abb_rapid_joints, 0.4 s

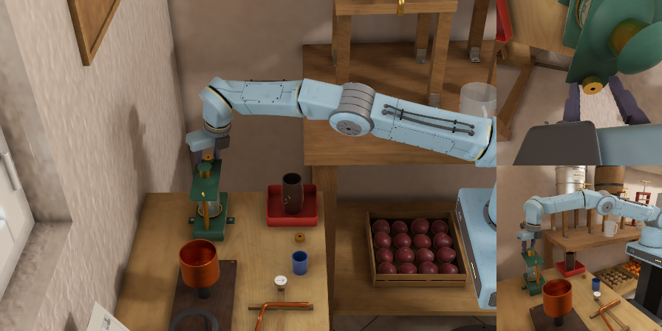R joints 7 73 -24 30 -2 81 -165, 797 -179 167, 17 -10 -98, 83 55 9, 40. Torso joints 582. Camera 544 1181 1224, 10 -78 -62, -100 -7 -6
MoveAbsJ [7.2,72.7,-24.0,30.5,-2.2,80.6,-164.6], vmax, fine, tool0;
g_MoveTo 40.5;
Set_torso [582.3];

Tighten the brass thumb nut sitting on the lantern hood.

MoveAbsJ [7.4,72.6,-23.2,30.6,-2.6,79.8,-168.1], vmax, fine, tool0;
